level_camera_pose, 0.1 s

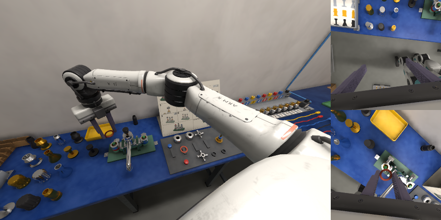R -256 397 315, 0 100 0, 70 0 71, 40. L -436 260 -47, 0 100 0, 87 0 50, 128. Base. Head -30 40. Camera 572, 0 64 77, 100 0 0
R436599329500600500570500571040 L391565238500600500587500550128 B500500500 E500500

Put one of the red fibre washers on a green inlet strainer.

R435608329500600500570500571038 E501500
